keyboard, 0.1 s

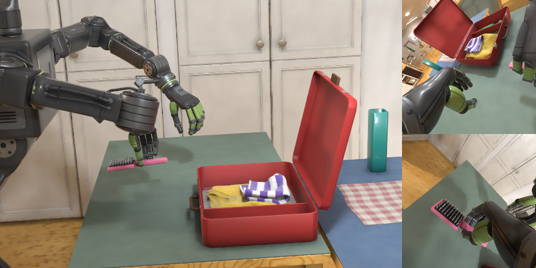R -205 582 1776, 9 100 1, -3 0 100, 16, tips 16 31 124, 22 63 126, 4 61 125, -12 59 122, -28 58 109. L -72 527 1890, 8 100 0, -77 6 63, 30, tips 15 -24 124, 21 -69 125, 4 -70 125, -12 -70 122, -28 -72 109. Base. Camera 672, -1 28 96, 100 5 0

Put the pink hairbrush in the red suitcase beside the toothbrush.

R> d4 r9 s7 x14 thumb -1 0 1
